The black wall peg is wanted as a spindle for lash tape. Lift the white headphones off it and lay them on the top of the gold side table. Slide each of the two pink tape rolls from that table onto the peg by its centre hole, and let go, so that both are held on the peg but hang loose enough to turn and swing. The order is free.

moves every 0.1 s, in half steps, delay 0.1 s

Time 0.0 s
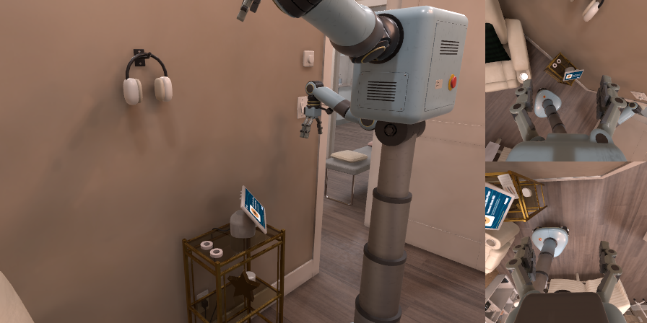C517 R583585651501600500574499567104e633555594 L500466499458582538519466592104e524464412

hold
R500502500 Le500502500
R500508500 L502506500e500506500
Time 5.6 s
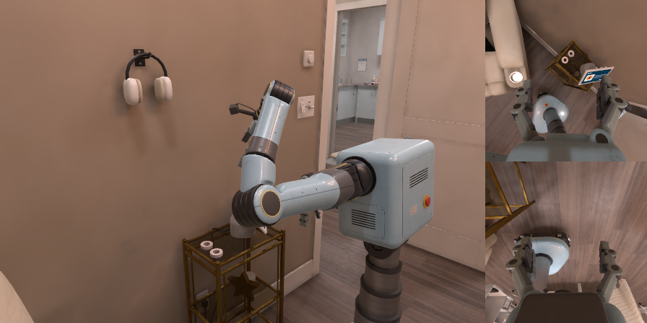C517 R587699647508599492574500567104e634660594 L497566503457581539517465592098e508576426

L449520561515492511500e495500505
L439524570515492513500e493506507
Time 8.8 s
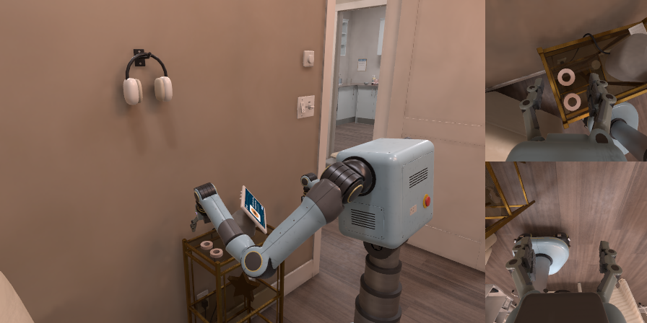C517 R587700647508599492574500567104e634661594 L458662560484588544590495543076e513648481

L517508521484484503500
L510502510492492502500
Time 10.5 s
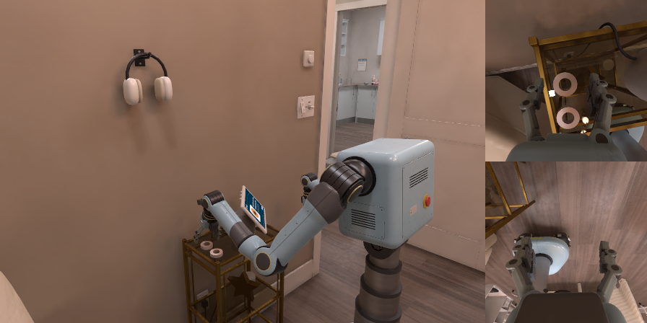C517 R587699647508599492574500567104e634661594 L457679564480591535586499550076e521654491

L498514502
hold
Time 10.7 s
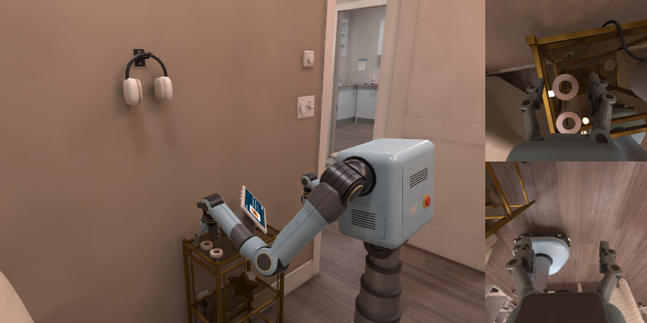C517 R587699647508599492574500567104e634661594 L457681564480591535586500550076e522654491

hold
L500500500500500502460
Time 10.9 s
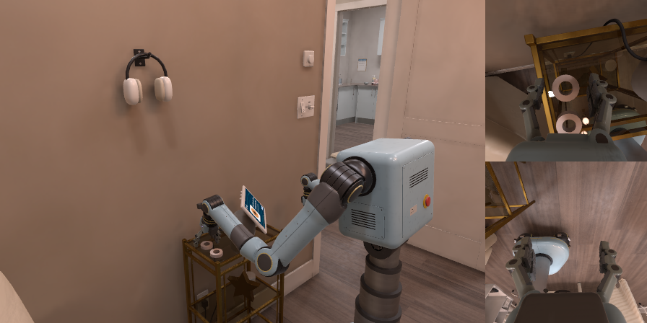C517 R587699647508599492574500567104e634661594 L457682564480591535586500550076e522654491

L500500500500500500460
L502498500500500500460
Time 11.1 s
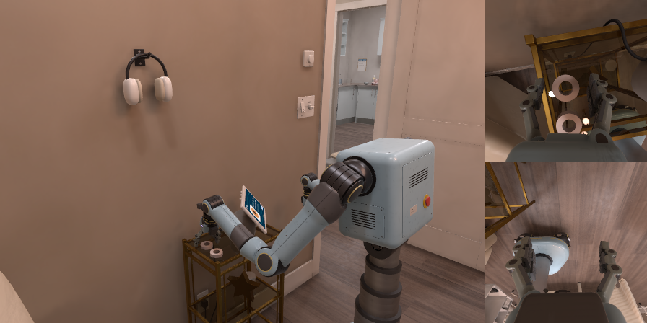C517 R587699647508599492574500567104e634661594 L457682564479591535587500550073e522655491

L500498500500500500465
hold
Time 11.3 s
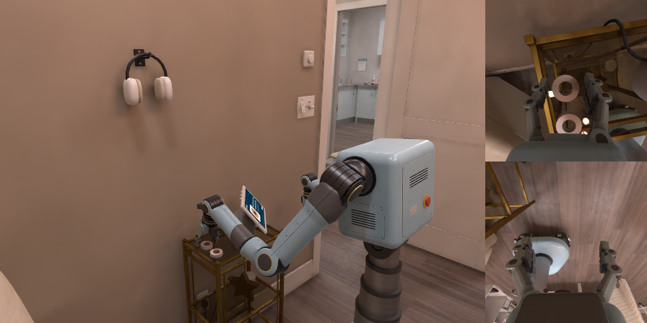C517 R587700647508599492574500567104e634661594 L457682564479591535586500550049e522655491

hold
hold
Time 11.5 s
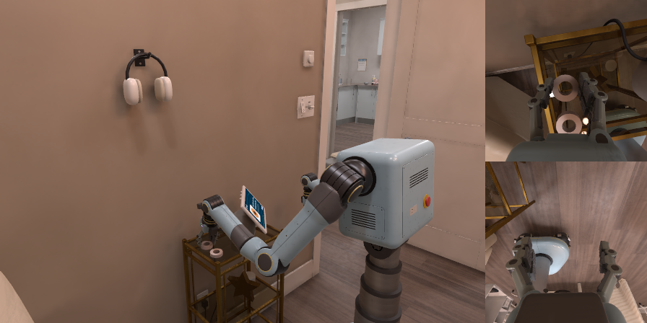C517 R587699647508599492574500567104e634661594 L457682564480591535587500550045e522654491

hold
L503480495
L504456491
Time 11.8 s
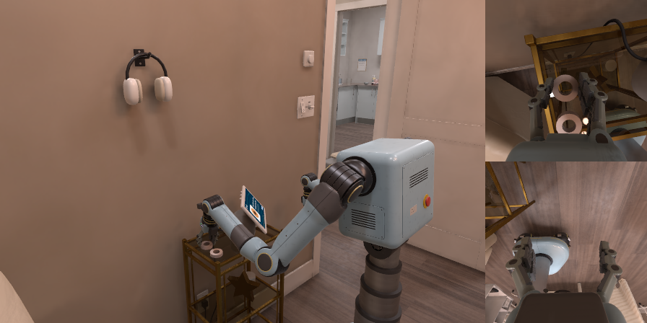C517 R587700647508599492574500567104e634661594 L457682564480591535586500550045e522654490

L503428487500502502500
L499408484501502504500
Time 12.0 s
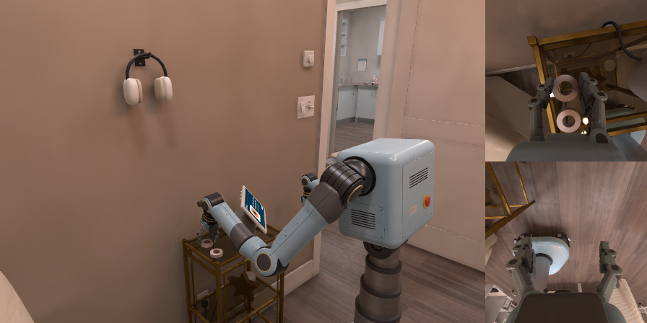C517 R587699647508599492574500567104e634661594 L458675563479591536587500550045e519653489

L491396484501504506500
L482392483502504508500
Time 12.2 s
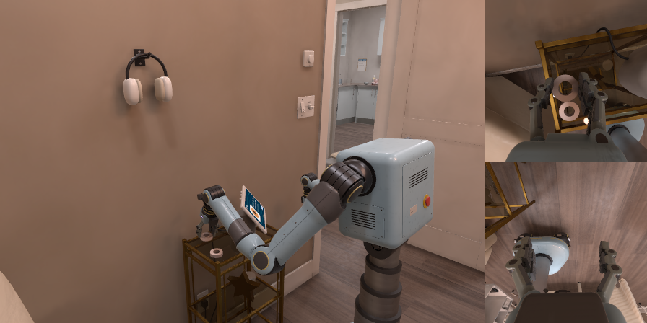C517 R587700647508599492574500567104e634661594 L457665561478590536587502549045e515649488

L478390484502504510500
L476390484502506512500
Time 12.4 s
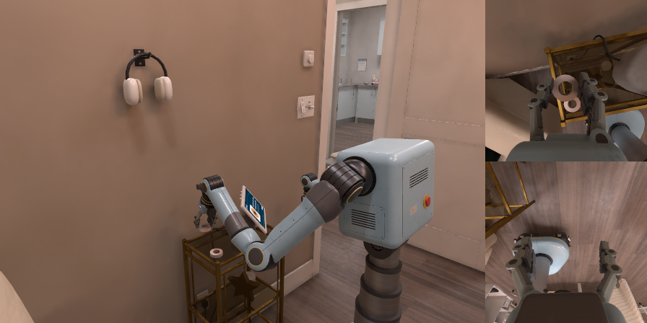C517 R587700647508599492574500567104e634661594 L455653560475589537588504548045e510645488

L476390482503506514500
L478390482505506513500
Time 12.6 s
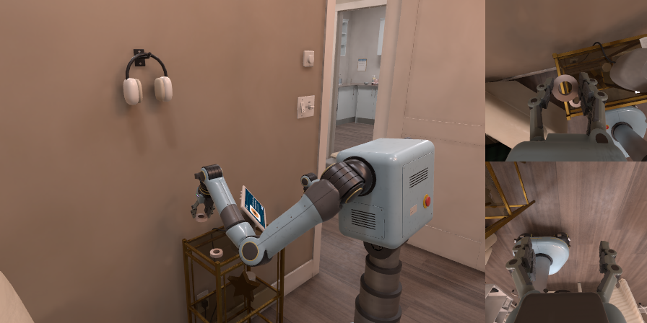C517 R587700647508599492574500567104e634661594 L452641558472588539589508546045e505639488

L478390482505504513500
L478390482507504513500
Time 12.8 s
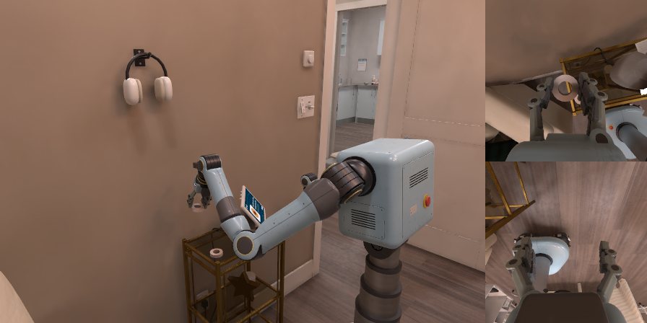C517 R587700647508599492574500567104e634661594 L450629556469586541589511544045e501634487

L480390482507504513500
L480390482509504513500
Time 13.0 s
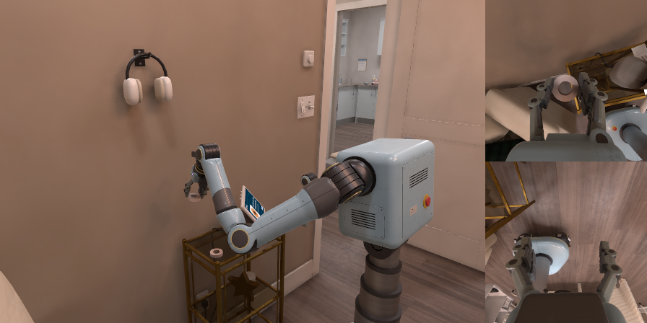C517 R587700647508599492574500567104e634661594 L447616554465583544589514543045e497627487

L480390482511502512500
L480390482511502514500
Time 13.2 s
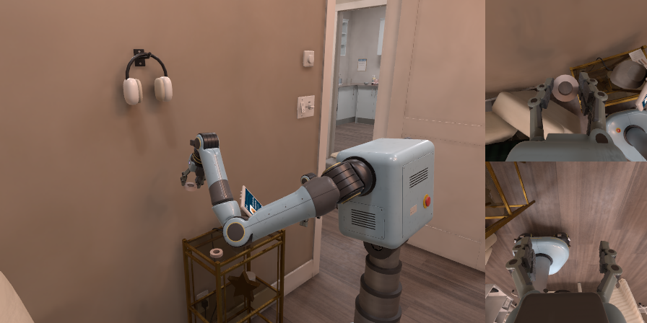C517 R587700647508599492574500567104e634661594 L445604552462580547589517542045e493621487

L480390482513502514500
L482388481513502514500
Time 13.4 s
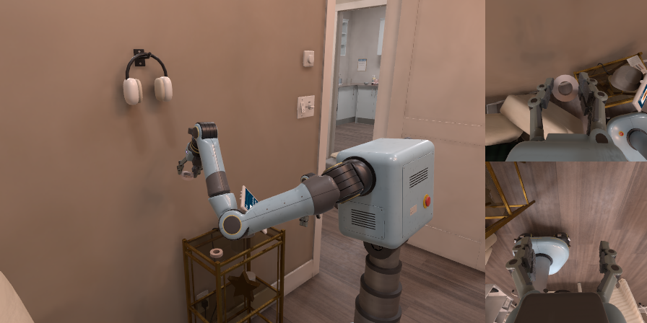C517 R587700647508599492574500567104e634661594 L443592550459576551588520542045e491614488

L484388481515500515500
L485388478515500515500
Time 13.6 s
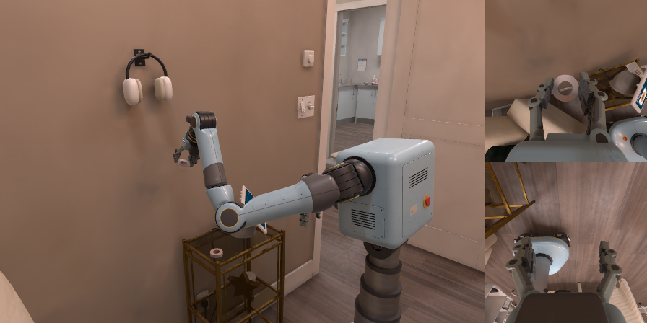C517 R587700647508599492574500567104e634661594 L441580548456571555588522543045e489608488

L487388476515500513500
L489388476515500513500
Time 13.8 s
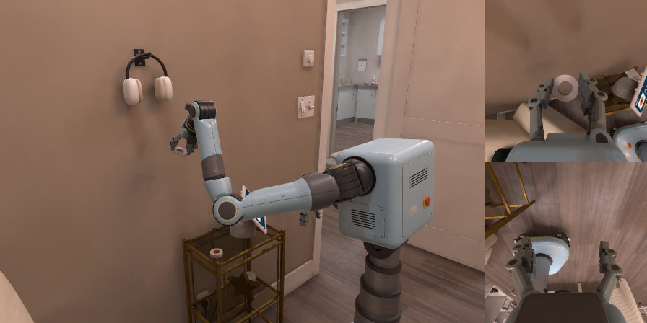C517 R587700647508599492574500567104e634661594 L439568546452565559587523544045e487601489

L491388475517500515500
L492388473519502514500
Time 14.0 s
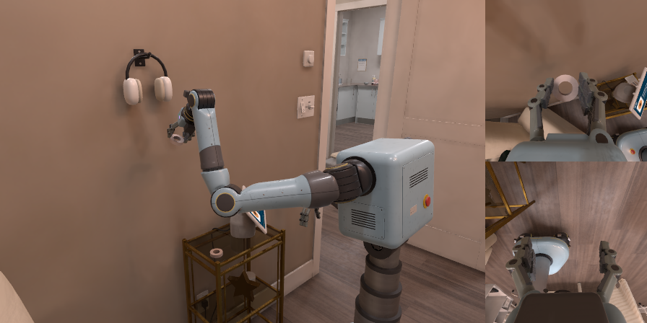C517 R587700647508599492574500567104e634661594 L438556543450560562586525545045e486595490

L492388473519502513500
L491388477521502512500
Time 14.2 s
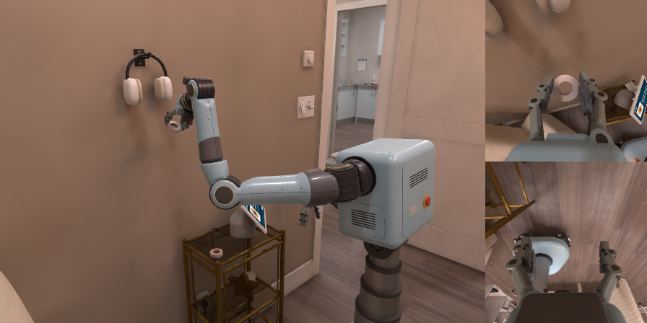C517 R587700647508599492574500567104e634661594 L437543540448552567585526546045e486588490

L489386484523500514500
L483386487525500513500
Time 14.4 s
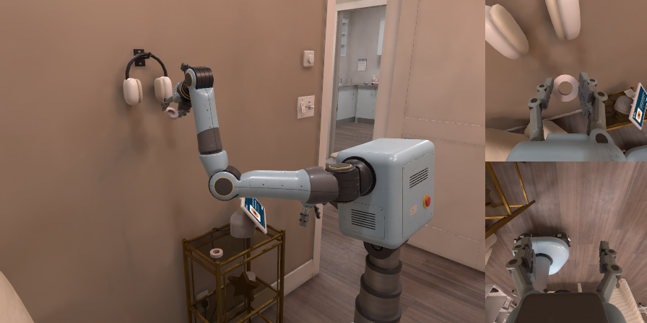C517 R587700647508599492574500567104e634661594 L436531538446545571584526547045e486580492

L478386492527502515500
L473386497530502516500
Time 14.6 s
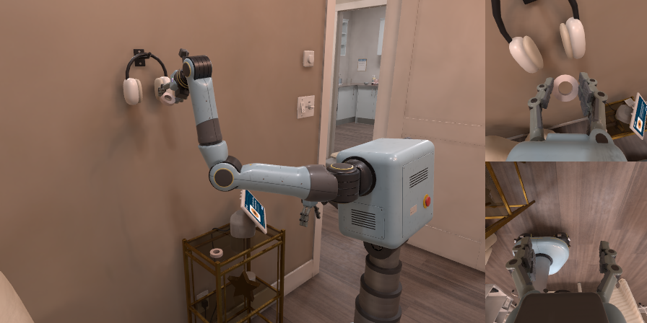C517 R587700647508599492574500567104e634661594 L434519536445535576583525549045e486573493

L470392504530500516500
L471402508527498515500
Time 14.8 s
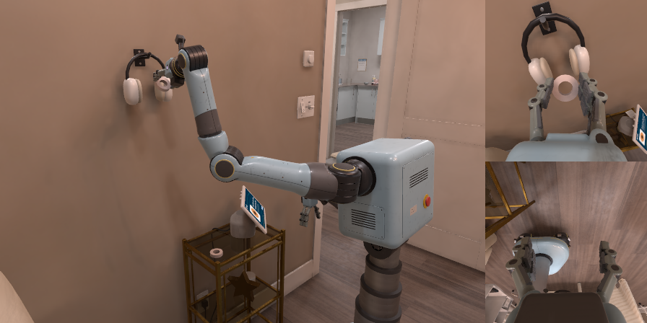C517 R587700647508599492574500567104e634661594 L430507536444524579583524551045e488567495

L479428506520496510500
L487456505512496508500
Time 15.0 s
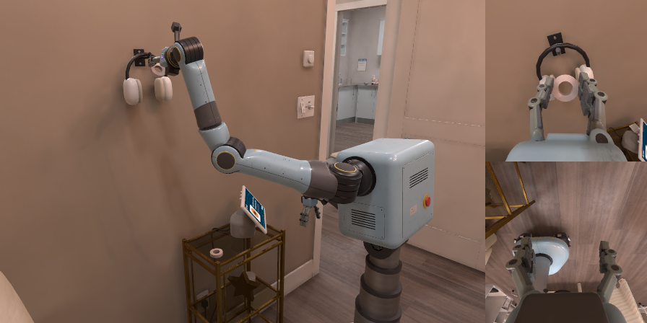C517 R587700647508599492574500567104e634661594 L427497537443514581581523553045e489562497

L493478504507498505500
L496490503
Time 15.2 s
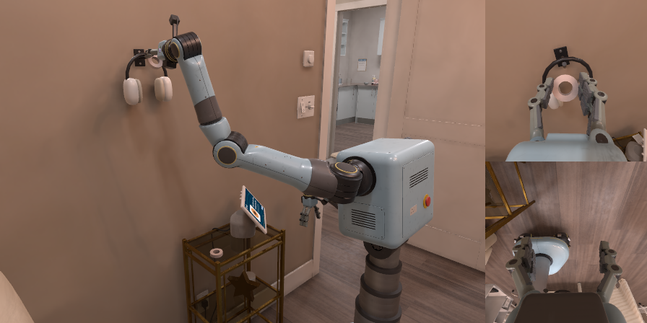C517 R587700647508599492574500567104e634661594 L426493538442510581580523555045e490561497

L498496500
hold
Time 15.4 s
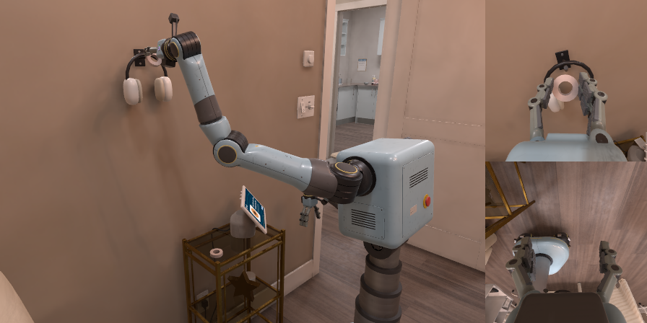C517 R587700647508599492574500567104e634661594 L426493538442509581580523555045e490560497

L502498500
hold
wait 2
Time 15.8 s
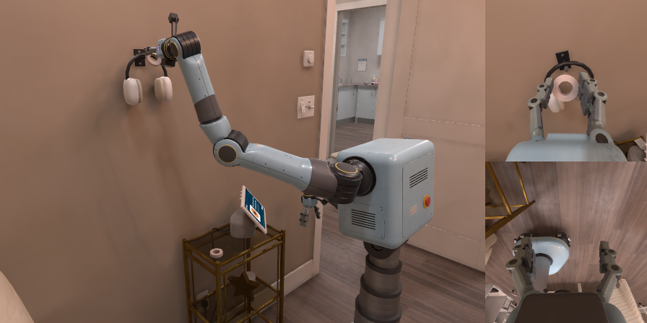C517 R587699647508599492574500567104e634661594 L426492538442509581580523555045e490560497

hold
L502498498
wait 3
L495488513
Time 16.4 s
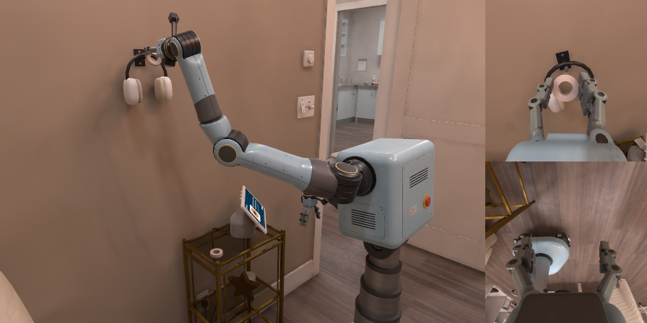C517 R587699647508599492574500567104e634661594 L425492538442509581580523555045e490560497

L488476529498498498500
L486472540495496495500
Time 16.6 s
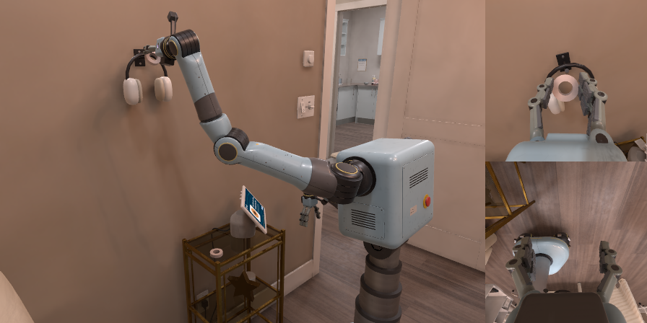C517 R587699647508599492574500567104e634661594 L424490541442510581580523555045e492556500

L486474540495496497500
L486488529
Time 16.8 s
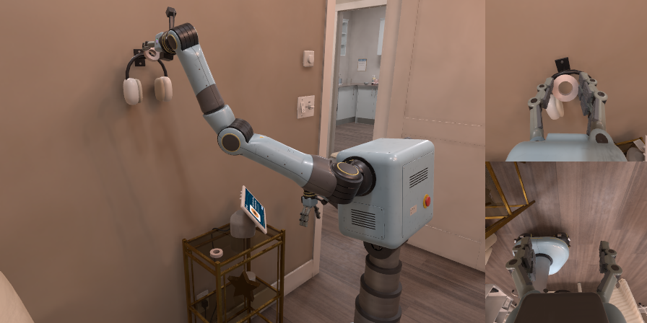C517 R587700647508599492574500567104e634661594 L422487545441513580580522556045e495549502

L484506522503498504500
L485516517507500507500
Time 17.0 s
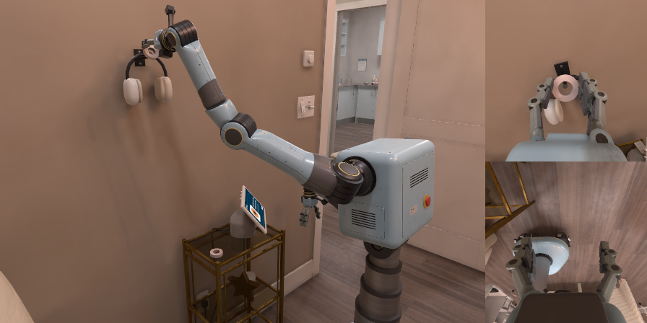C517 R587699647508599492574500567104e634661594 L420488548440511579579523557045e495550503

L486518513513500512500
L492516510520500518500
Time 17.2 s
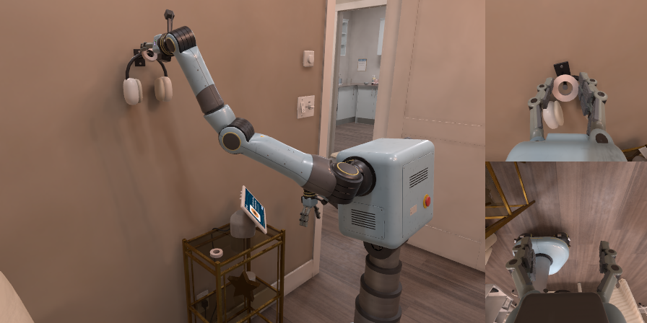C517 R587700647508599492574500567104e634661594 L419490549440506579578524558045e493556504

L494514509525502523500
L493514507528502525500
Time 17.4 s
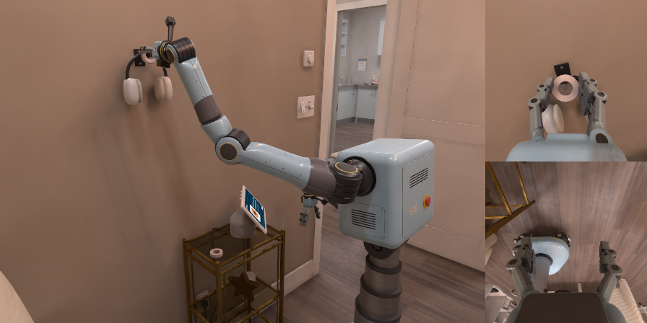C517 R587699647508599492574500567104e634661594 L418492550440493579576525560045e490566503

L497512505529502525500
L500510502525502522500
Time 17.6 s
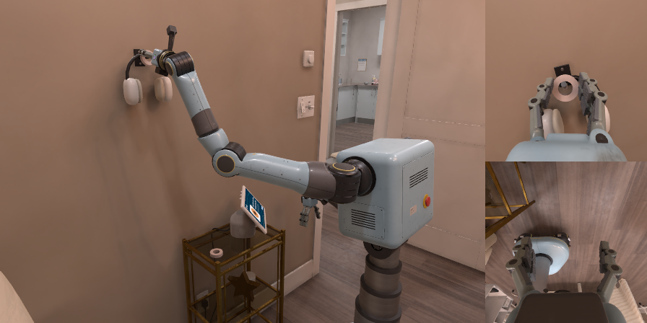C517 R587699647508599492574500567104e634661594 L418493551441479578574526562045e488575501

L498508500518502517500
L500502500510500510500
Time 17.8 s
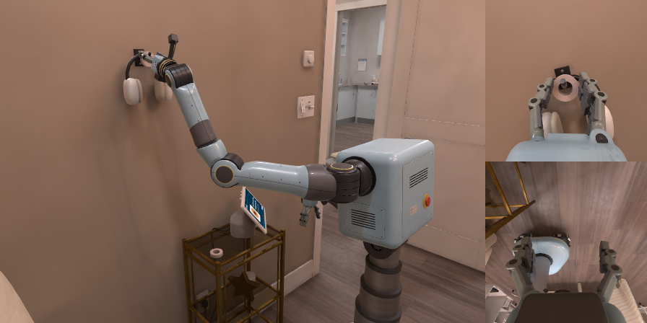C517 R587699647508599492574500567104e634661594 L417494551443470577572526564045e487581499

hold
hold
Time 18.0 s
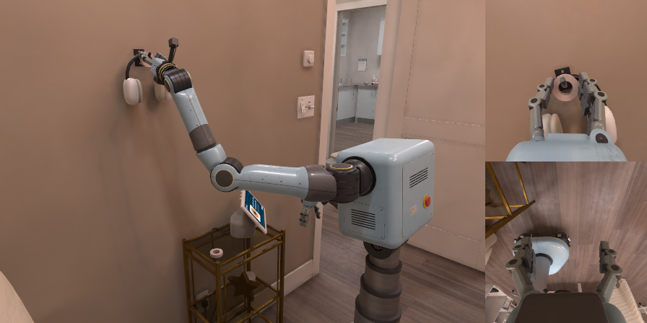C517 R587699647508599492574500567104e634661594 L417494551443468576572526565045e487582499

L502500500500500498523
L500500500
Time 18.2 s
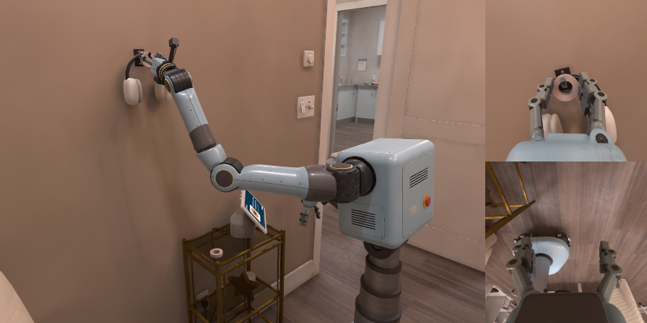C517 R587699647508599492574500567104e634661594 L417494551443468576572526565045e487582499

hold
hold
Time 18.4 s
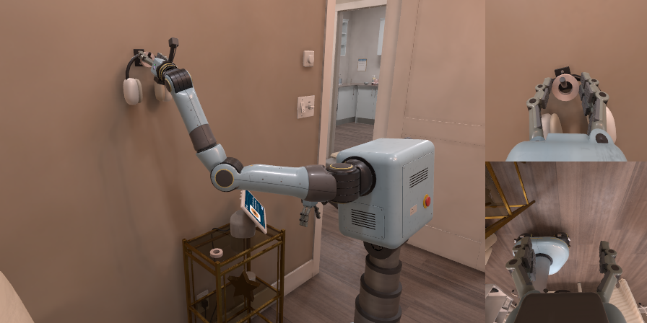C517 R587700647508599492574500567104e634661594 L417494551443468576572526565067e487582499

hold
hold
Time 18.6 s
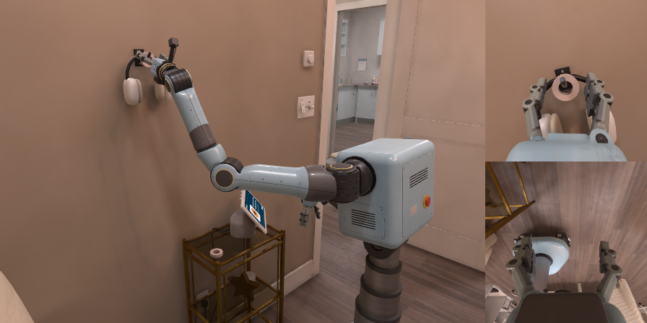C517 R587699647508599492574500567104e634661594 L417494551443468576572526565068e487582499

L504498497
L511500485
L521506471500500500516
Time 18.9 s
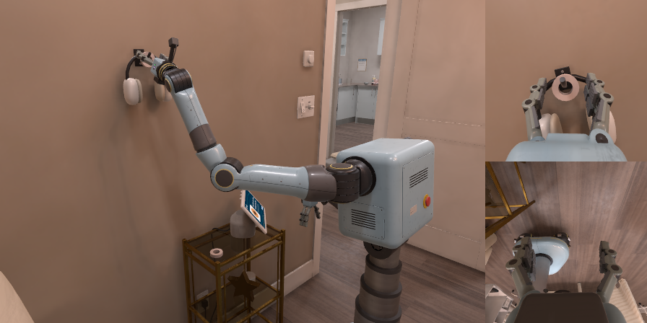C517 R587700647508599492574500567104e634661594 L418494551443468576572526565068e486582498

L523518461501500496500
L513530454502498491500
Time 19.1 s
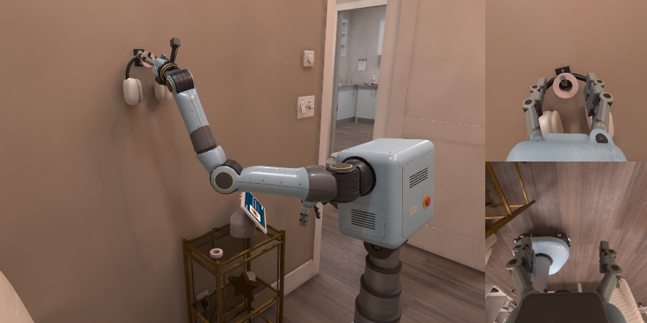C517 R587699647508599492574500567104e634661594 L421496546442469576572525565077e486586493

L490548461505496483500
L467566470507492474500
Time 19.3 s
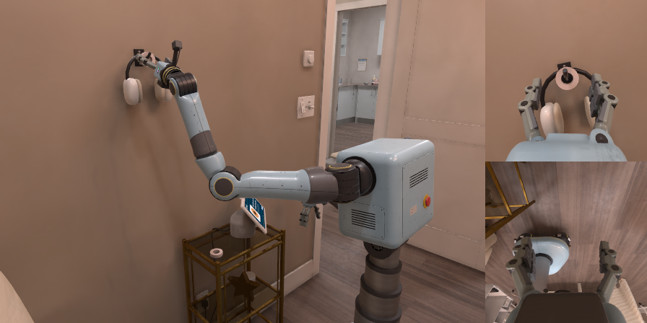C517 R587699647508599492574500567104e634661594 L421499542440470574572521566084e485590487

L456572476509492472500
L457568478507492474500
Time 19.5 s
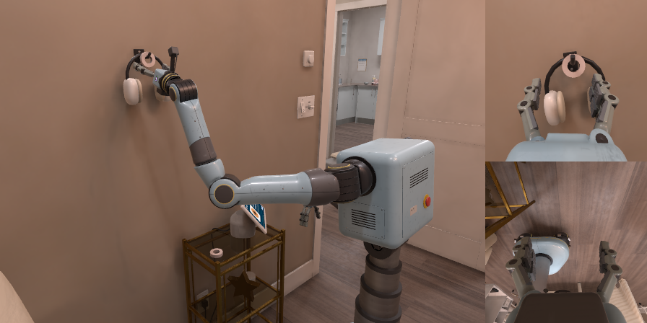C517 R587700647508599492574500567104e634661594 L415509539434475571571509570084e486594483

L468550484504494481500
L482530489503496487500
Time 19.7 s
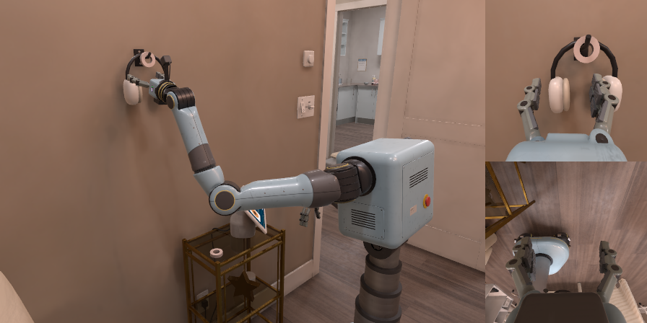C517 R587699647508599492574500567104e634661594 L412514537431478569570503571084e486596480

L491514496502498491500
L495506497
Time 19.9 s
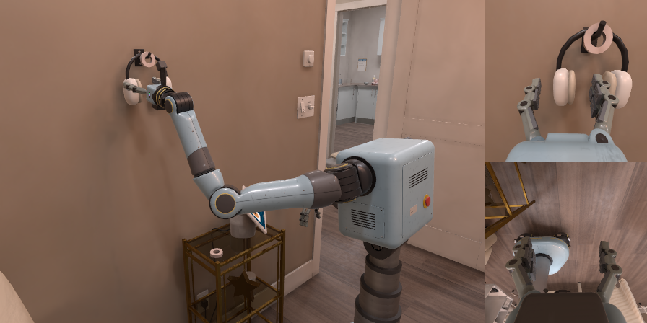C517 R587699647508599492574500567104e634661594 L410517536429481568569499572084e486597479

hold
hold
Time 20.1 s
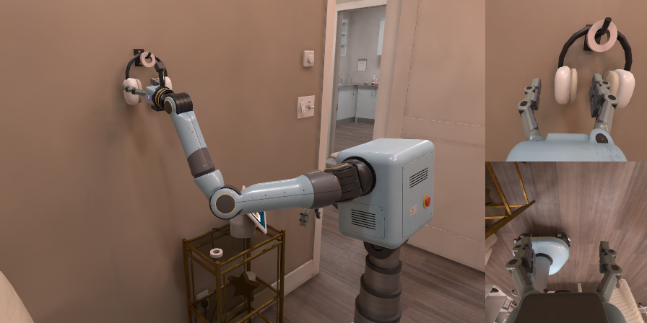C517 R587699647508599492574500567104e634661594 L410517536429481568569499572084e486597479

L500500500
hold
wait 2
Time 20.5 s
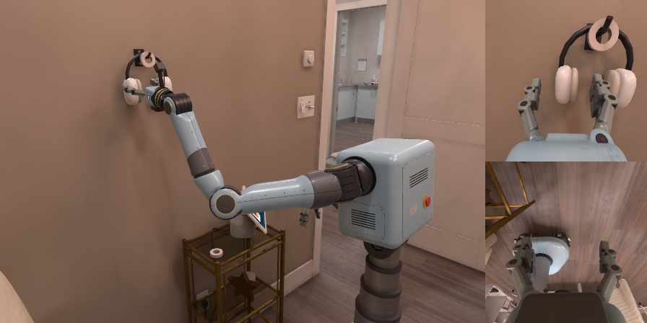C517 R587700647508599492574500567104e634661594 L410517536429481568569499572084e486597479

L490506512505502505500
L477512525510504510500
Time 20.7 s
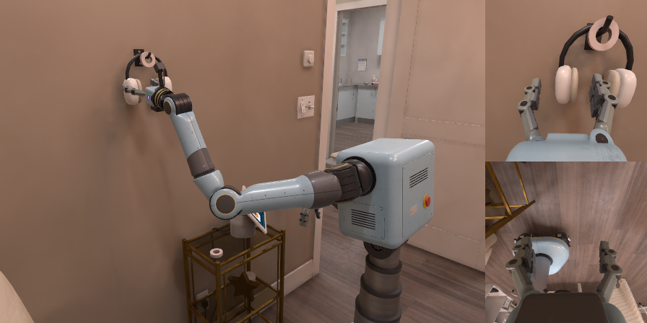C517 R587699647508599492574500567104e634661594 L409518537430479568570499572084e486597479

L466520533513506512500
L466518535513506514500
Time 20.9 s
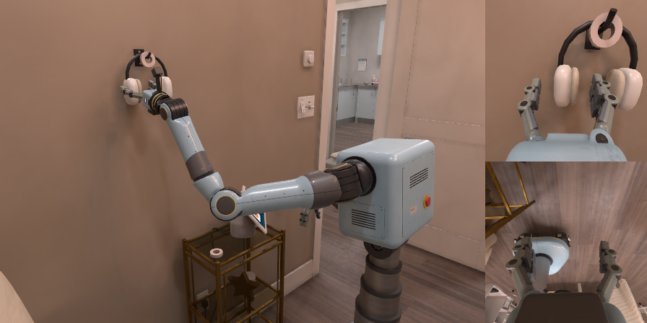C517 R587700647508599492574500567104e634661594 L405520541432473569571499570084e486599482

L473514530510504510500
L480508522507502507500
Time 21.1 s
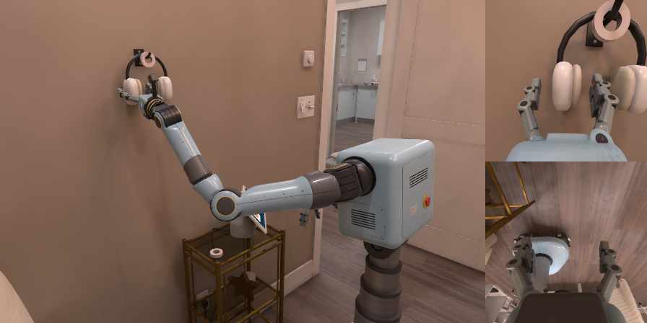C517 R587700647508599492574500567104e634661594 L402522545435467569573499569084e487601485

L488504513505502505500
hold
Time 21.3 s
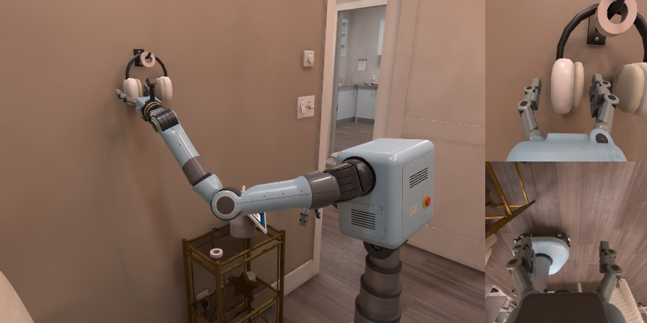C517 R587699647508599492574500567104e634661594 L400522546436465568573499568084e487601487

L500500500
hold
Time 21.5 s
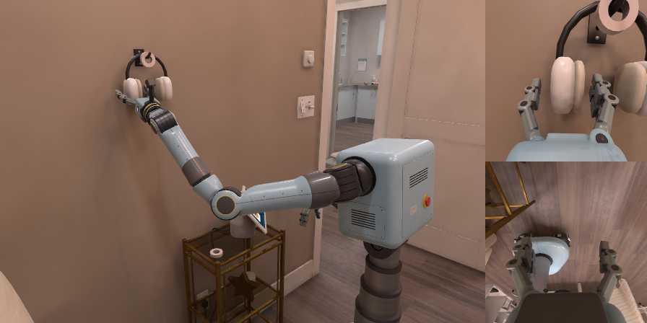C517 R587699647508599492574500567104e634661594 L400522546436464568573499568084e487601487

L500498500500500500460
L500498500500500500460
